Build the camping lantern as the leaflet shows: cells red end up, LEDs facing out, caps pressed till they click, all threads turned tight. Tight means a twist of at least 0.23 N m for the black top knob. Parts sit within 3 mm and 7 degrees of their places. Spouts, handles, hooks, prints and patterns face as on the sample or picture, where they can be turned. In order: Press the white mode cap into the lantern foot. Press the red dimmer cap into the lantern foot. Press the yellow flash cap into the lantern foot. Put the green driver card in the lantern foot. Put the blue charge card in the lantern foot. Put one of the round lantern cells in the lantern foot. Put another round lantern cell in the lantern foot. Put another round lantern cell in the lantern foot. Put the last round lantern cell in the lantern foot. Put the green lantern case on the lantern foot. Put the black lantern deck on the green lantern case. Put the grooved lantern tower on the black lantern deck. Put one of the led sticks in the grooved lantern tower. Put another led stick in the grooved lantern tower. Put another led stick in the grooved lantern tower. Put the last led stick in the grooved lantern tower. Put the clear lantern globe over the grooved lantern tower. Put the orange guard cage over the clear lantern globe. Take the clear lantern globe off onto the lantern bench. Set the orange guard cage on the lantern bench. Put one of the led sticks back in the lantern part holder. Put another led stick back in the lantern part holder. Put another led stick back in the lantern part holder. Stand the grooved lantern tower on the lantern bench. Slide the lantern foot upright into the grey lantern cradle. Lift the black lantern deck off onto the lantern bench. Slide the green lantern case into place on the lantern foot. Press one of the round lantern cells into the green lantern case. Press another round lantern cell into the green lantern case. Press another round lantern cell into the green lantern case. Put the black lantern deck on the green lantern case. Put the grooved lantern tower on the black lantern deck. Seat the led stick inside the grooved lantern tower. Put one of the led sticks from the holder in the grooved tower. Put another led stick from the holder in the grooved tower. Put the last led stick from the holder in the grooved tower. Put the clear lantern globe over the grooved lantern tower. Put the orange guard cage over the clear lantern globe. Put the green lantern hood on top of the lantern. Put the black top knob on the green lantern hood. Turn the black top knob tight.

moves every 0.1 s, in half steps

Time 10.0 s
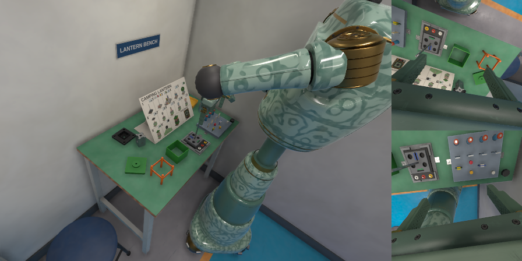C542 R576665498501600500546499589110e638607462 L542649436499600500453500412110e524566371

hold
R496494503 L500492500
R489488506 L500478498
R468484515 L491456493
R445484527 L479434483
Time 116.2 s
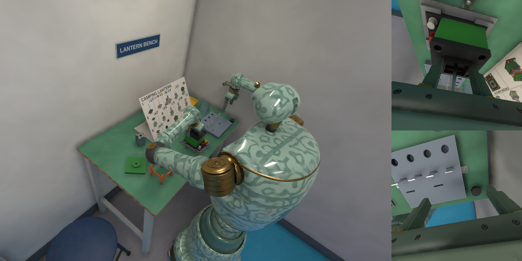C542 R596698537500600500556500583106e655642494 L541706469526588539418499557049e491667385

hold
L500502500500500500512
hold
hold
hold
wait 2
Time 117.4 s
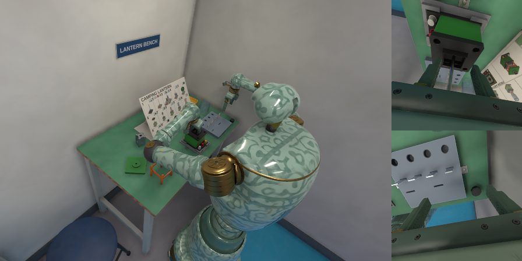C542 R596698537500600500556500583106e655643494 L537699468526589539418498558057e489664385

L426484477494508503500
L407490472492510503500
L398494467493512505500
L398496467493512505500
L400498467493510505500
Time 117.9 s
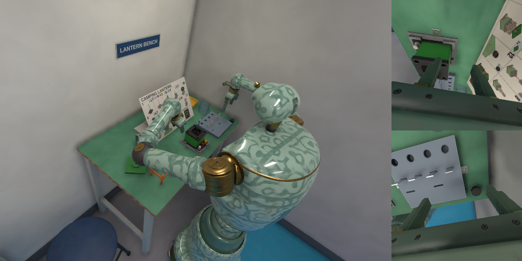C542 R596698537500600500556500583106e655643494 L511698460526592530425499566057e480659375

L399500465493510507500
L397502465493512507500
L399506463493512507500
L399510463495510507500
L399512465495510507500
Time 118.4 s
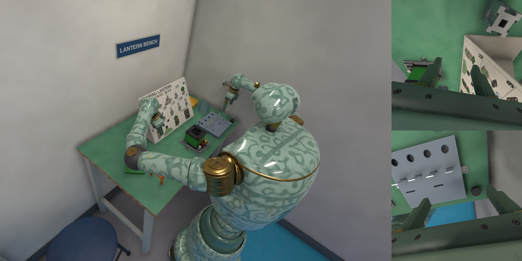C542 R596698537500600500556500583106e655643494 L483699451523595522432499573057e475655367

L400518469493510507500
L409524490495510505500
L421530510497508505500
L448534518497504505500
L476532518
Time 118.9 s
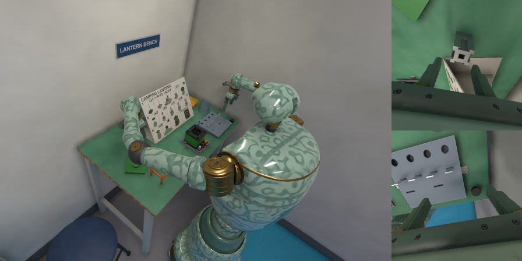C542 R596698537500600500556500583106e655643494 L463707451521596516438501578057e477654373

L494524511
L499514504
L500506502
L500502500500500502500
hold
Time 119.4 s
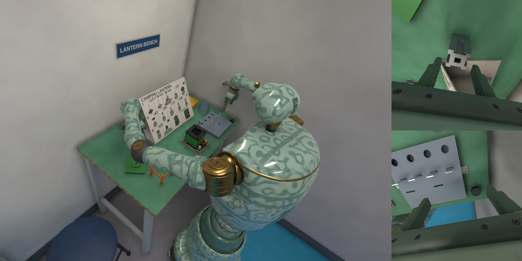C542 R596698537500600500556500583106e655643494 L462710452520597516438500578057e479655376

hold
L502506500
L500514500
L500524500
L500530498
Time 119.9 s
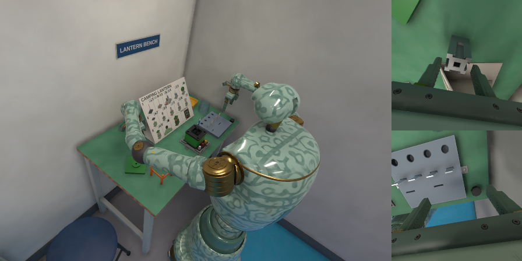C542 R596698537500600500556500583106e655643494 L462713452520597516438500578057e479656376

L500526498
L502518500
L502508500
hold
hold
L500500500500500502482
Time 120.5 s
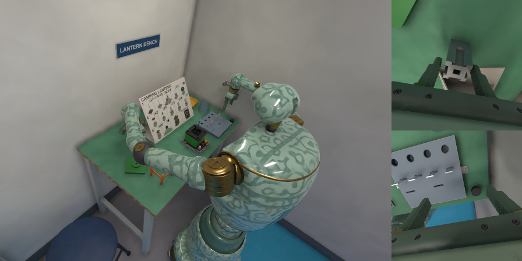C542 R596698537500600500556500583106e655643494 L462718452520597516438500578057e480658376

hold
hold
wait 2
L502498498500500500496
hold
L500498500
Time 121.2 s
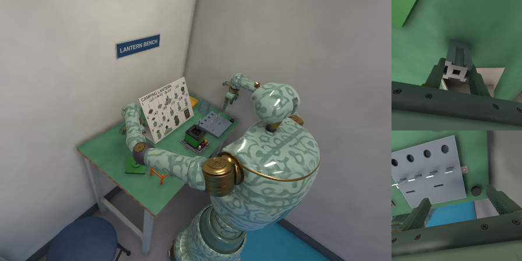C542 R596698537500600500556500583106e655643494 L462718452519597516438499578042e480658376

hold
hold
L500486500
L502468500
L504440499
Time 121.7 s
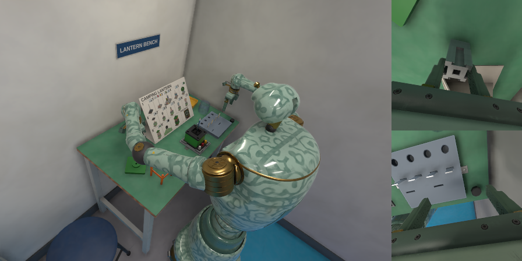C542 R596698537500600500556500583106e655643494 L462716452519597516438499578042e480657376

L506416499
L512402502500498498500
L523396505
L531396507500496500500
L542398508500496500500
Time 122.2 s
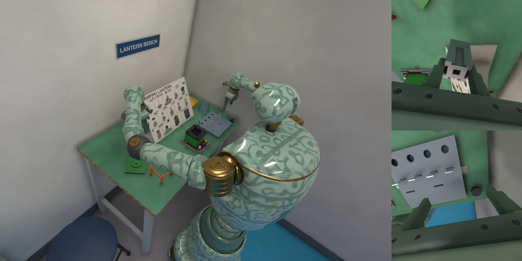C542 R596698537500600500556500583106e655643494 L467690453519597517436499577042e475647374

L552406512500496500500
L563414515500494498500
L573422517500492498500
L582430520500492500500
L590442522500492500500
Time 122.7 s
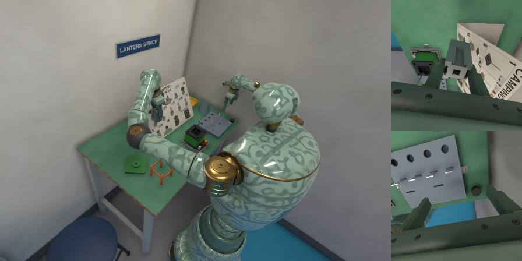C542 R596698537500600500556500583106e655643494 L484667457517597518431499573042e475635377

L594452522500492498500
L599462523500490498500
L601472525500490500500
L603480525500490500500
L603488525500490500500
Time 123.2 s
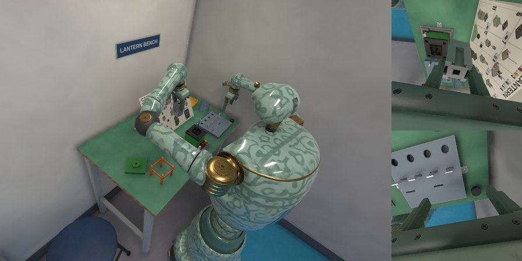C542 R596698537500600500556500583106e655643494 L511658464516597520425499566042e481627387

L603496525500490500500
L603502525502490500500
L597510524502490498500
L586516521500490498500
L561520515500494500500
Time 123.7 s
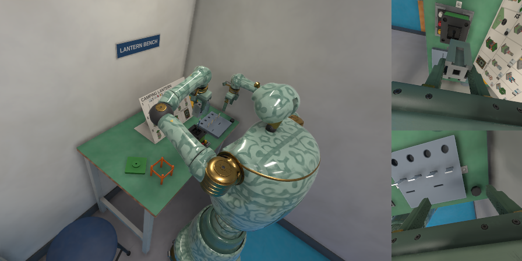C542 R596698537500600500556500583106e655643494 L538660470514597521419499558042e492624399

L533522507
L512518502502498500500
L504512499
L500506498500500500500
hold
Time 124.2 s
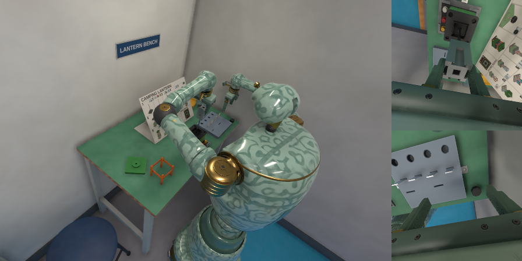C542 R596698537500600500556500583106e655643494 L542665472514597522418499557042e494626401

hold
hold
L502504500
L502514500
L502530500
L500542500
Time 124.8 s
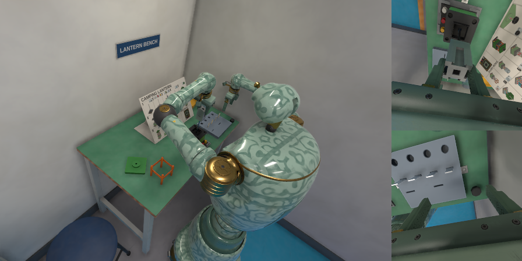C542 R596698537500600500556500583106e655643494 L543668472514597522418499557042e494629401

L500556498
L500566498
L500568498e501556496
L500564498e503554495
L500548498e501534496
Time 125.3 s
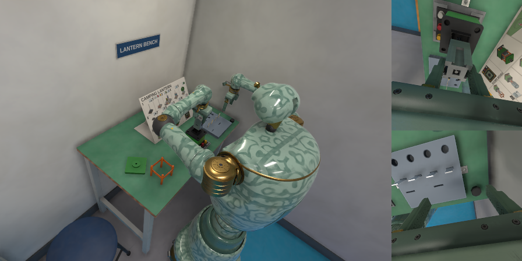C542 R596698537500600500556500583106e655642494 L543686472514597522418499557042e494641400

L500526498
L500510498
hold
hold
hold
L502506500500500498500
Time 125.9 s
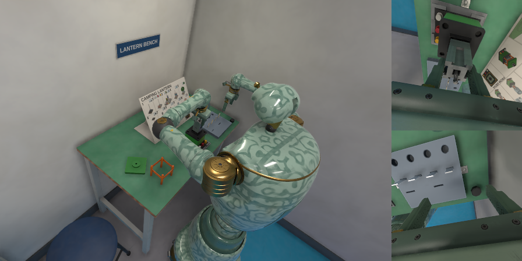C542 R596698537500600500556500583106e655643494 L542690472514597522418499557042e494644400

L502514500
L502524500
L500528498
L500526498
L500520498
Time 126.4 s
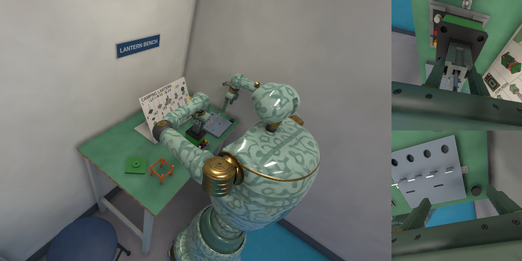C542 R596698537500600500556500583106e655643494 L543696472515597522418500557042e495648399

L502510500
hold
hold
L500504500500500500512
hold
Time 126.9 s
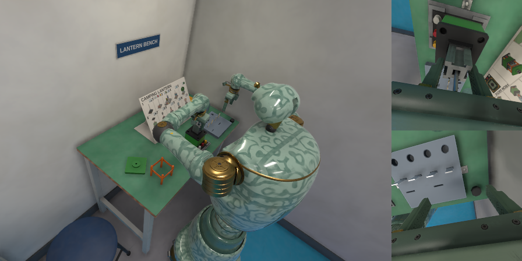C542 R596698537500600500556500583106e655643494 L543697472514597522418499557054e495648399

hold
L502498498
hold
hold
hold
R493500491500500500460 L500484498
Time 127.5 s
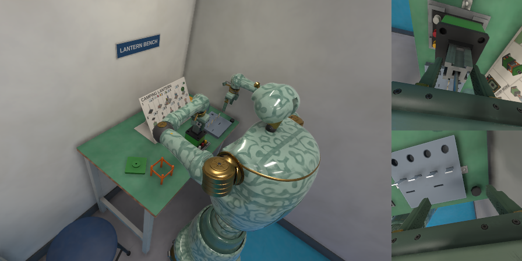C542 R596698537500600500556500583106e655643494 L543698472514597522418499557054e495649399

R483502480500500500460 L500470498
R468506464500500500460 L497458496
R454510450500502500464 L491450493
R442512440 L468452477498500500500
R435514433 L445462456496500503500
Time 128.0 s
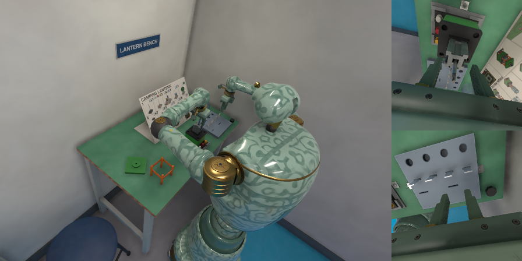C542 R586700526500600501557500582030e651644495 L540687470514597522418499557054e492642398

R432518429 L426470443494500503500
R435524431 L419476436492500503500
R442530438 L415480434492500503500
R449536447500502500500 L413484435492500503500
R466536465 L413486433493500505500
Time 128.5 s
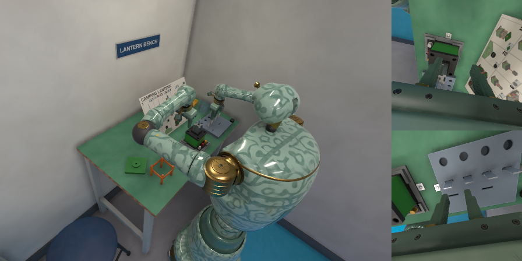C542 R570706511500600501557500582030e640649495 L520681455511598517418499557054e477636381

R485534484 L413486433493502505500
R497524494 L413488433
R500512500 L413488433494500503500e472498423
R500504498 L412490431492500503500
L413492433492500503500
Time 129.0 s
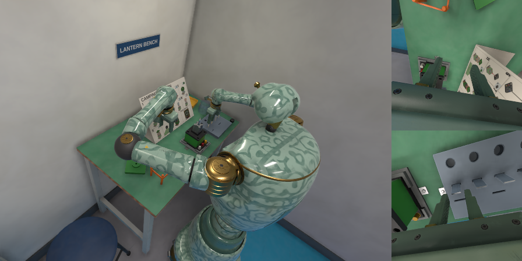C542 R566713508500600501558500582030e638652495 L496677437508599512418499557054e468634360

L413490435495500505500
L413490435495500505500
L413492433494500503500
L413492433494500503500
L415492434495500505500
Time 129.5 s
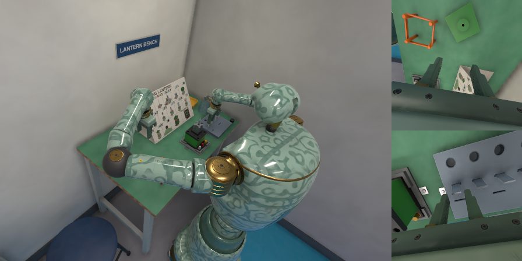C542 R566713507500600501558500582030e638652495 L469675418505600507418500557054e466632342

L415492436
L413492435496498503500
L413492435494498503500
L415492434497500505500
L415494436497500505500
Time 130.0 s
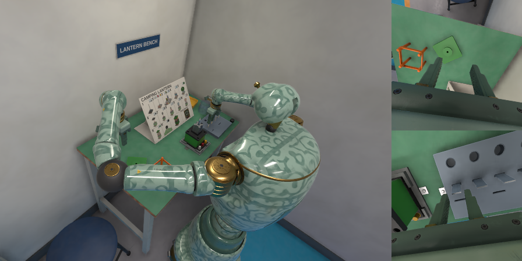C542 R566713507500600501558500582030e638652495 L446673400502600503418500557054e467632330

L415494436
L413492436496500503500
L413494435
L413494435499500504500
L413494436499500504500
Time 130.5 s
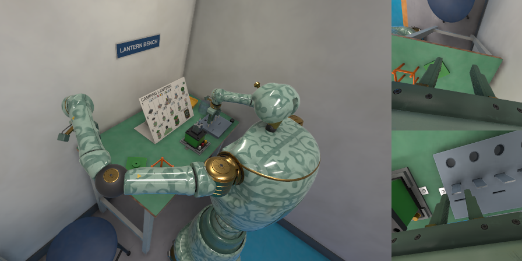C542 R566713507500600501558500582030e638652495 L422672382501600501418500557054e467631327

L414492438
L418494442
L427494448498500502500
L448496462
L468496477
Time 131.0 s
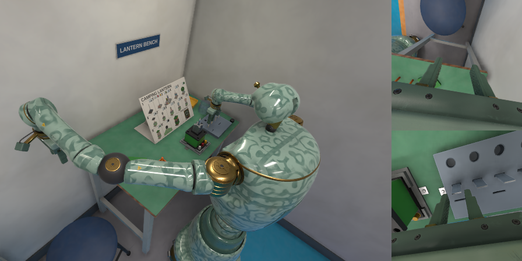C542 R566713507500600501558499582030e638652495 L402670367501600500418501557054e466629337

L482496491
hold
hold
hold
hold
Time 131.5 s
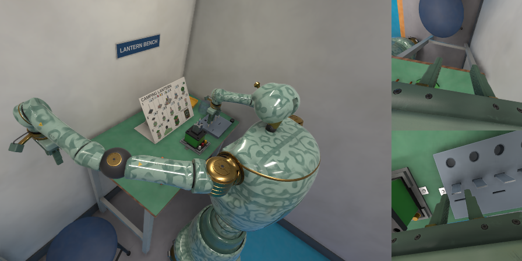C542 R566713507500600501558500582030e638652495 L399670366500600500418500557054e466628340

hold
L502500500
hold
L502498500
hold
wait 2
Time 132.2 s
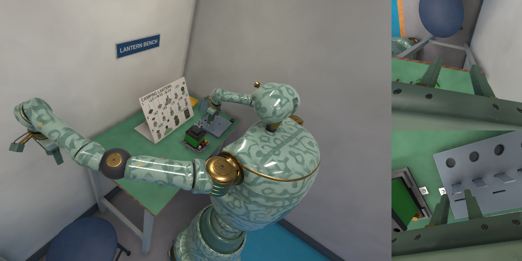C542 R566713507500600501558500582030e638652495 L400670366500600500418500557054e466628340

R502508500500498502500
R502516500502496502500
R502520500502496502500
R502518498503498504500
R502510498
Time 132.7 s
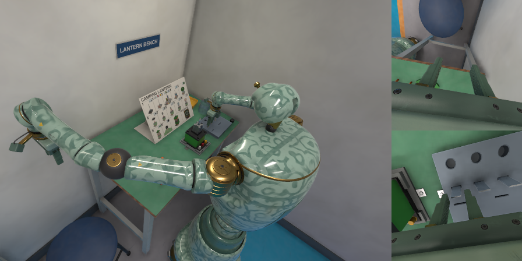C542 R567718507498600503556499583030e639654494 L400670366500600500418500557054e466628340

hold
hold
R502500500500500500485
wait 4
R500500500500500500496
hold
hold
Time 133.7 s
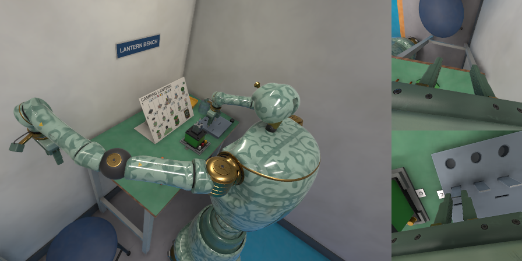C542 R567718507498600503556499583018e639654494 L400670366500600500418500557054e466628340

R500486500
R500468500
R502440498
R499416496
R496400488500500498500
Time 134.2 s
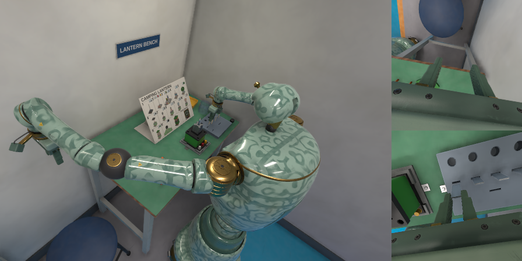C542 R567706507497600503556499583018e640648495 L400670366500600500418500557054e466628340

R493396481
R485400470
R477404459
R471416444
R465430429500500498500
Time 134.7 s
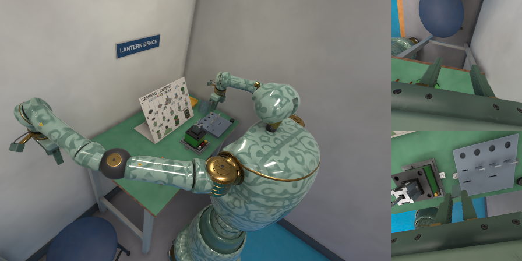C542 R562681499497600503556499583018e635633498 L400670366500600500418500557054e466628340

R459450417
R454470410498502498500
R453490408e429488489
R456506414
R468520434
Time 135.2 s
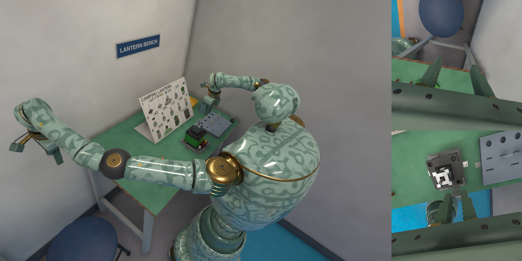C542 R550673476499600502557499582018e618626495 L400670366500600500418500557054e466628339

R482526460500500500500
R493524483
R499516496
hold
hold
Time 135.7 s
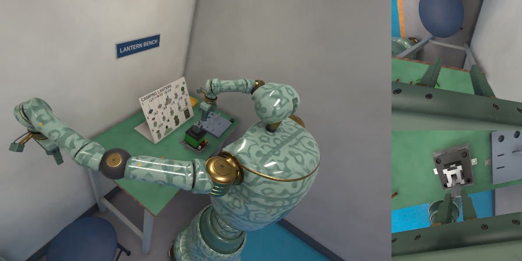C542 R546678469499600502557499582018e614629494 L400670366500600500418500557054e466628340

hold
R500504500
R500510500500500502500
R502512498
R502512500
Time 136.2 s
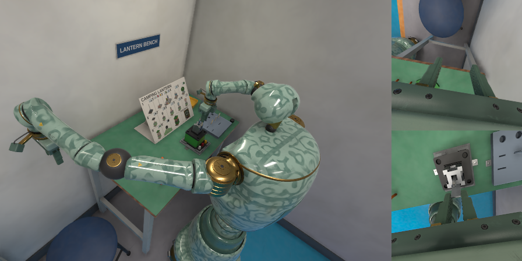C542 R546680469498600502557499582018e614630495 L400670366500600500418500557054e466628340

hold
hold
hold
R500512500
R500526500
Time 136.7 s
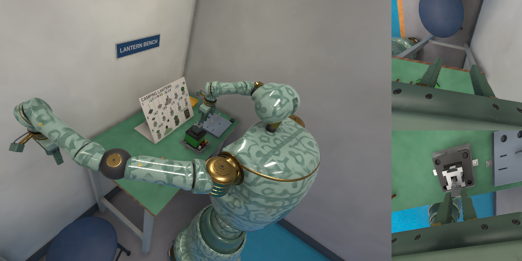C542 R546683469498600502557499582018e614632495 L400670366500600500418500557054e466628340

R500536500
R500542500
R502534500
R502522500
R502512500
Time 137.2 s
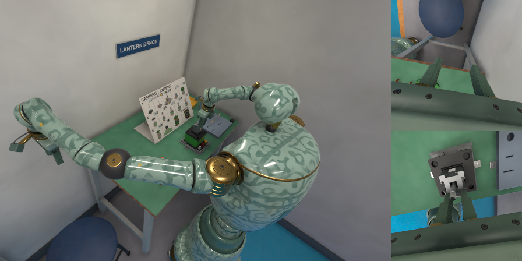C542 R546691469498600502557499582018e614638494 L400670366500600500418500557054e466628340

hold
hold
hold
R500504500500500498510
R500504500500500500508
R500502500500500500500
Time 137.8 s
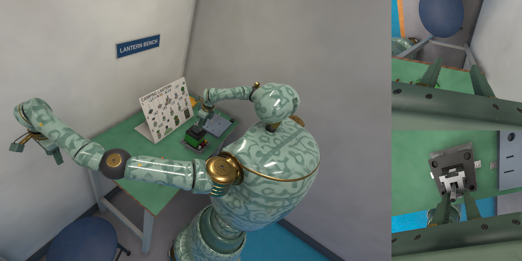C542 R546692469498600502557499582026e614638494 L400670366500600500418500557054e466628340

R502498500
hold
hold
hold
R500486500
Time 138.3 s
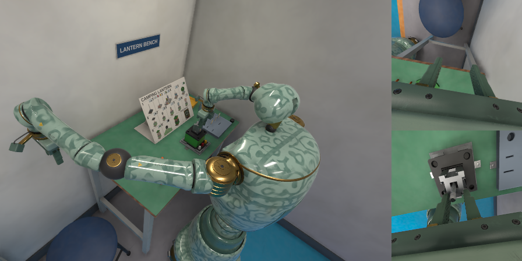C542 R546692469499600502557499582026e614638494 L400670366500600500418500557054e466628340

R504474499
R514472498
R527476502500500500504
R543478518e544494511
R555482540
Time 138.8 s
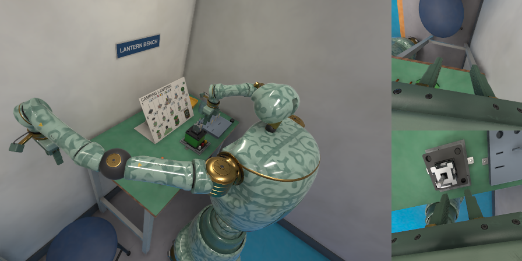C542 R551685471498600502557499582030e620634496 L400670366500600500418500557054e466628340

R551488567
R540494589498500498500
R535504598
R535510598 L500500500
R537520595
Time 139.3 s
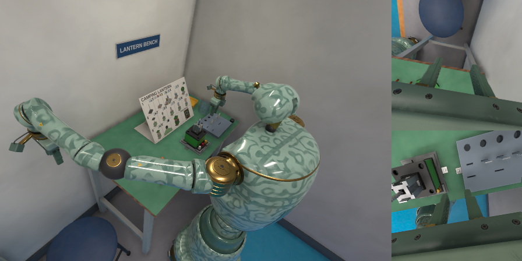C542 R564685496499600501557500582030e636635497 L400670366500600500418500557054e466628339

R536532592
R533548584500502500500
R529562572
R525578557
R518584538
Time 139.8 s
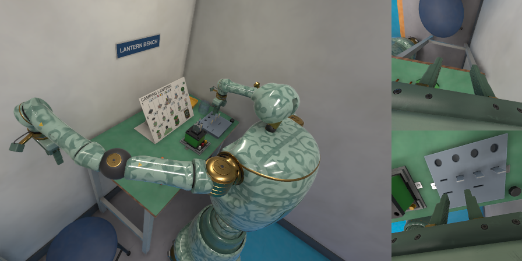C542 R572700515500600500557500582030e643644496 L400670366500600500418500557054e466628340

R509574519
R501556506
R498534500
R500516498
R500506498
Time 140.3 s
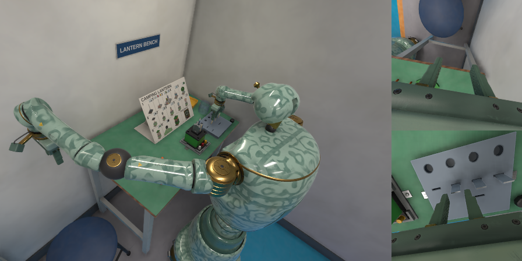C542 R574713518500600501557499582030e642650495 L400670366500600500418500557054e466628340

hold
hold
hold
R502508500
R502516500
R500520500
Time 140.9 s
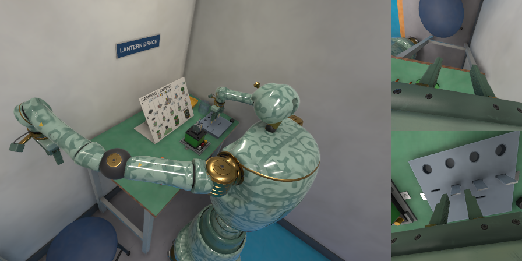C542 R574715518500600501557500582030e642651495 L400670366500600500418500557054e466628340

R500518498
R500510498500500498500
hold
hold
R502500500500500500485
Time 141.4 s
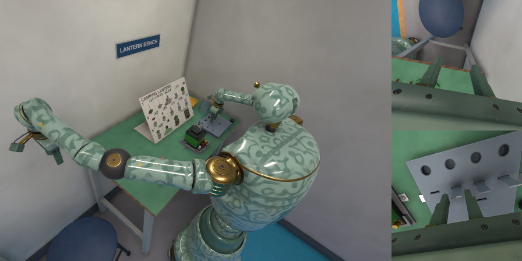C542 R574718518501600501557499582030e641652494 L400670366500600500418500557054e466628340

hold
hold
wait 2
R500500498500500502496
hold
hold
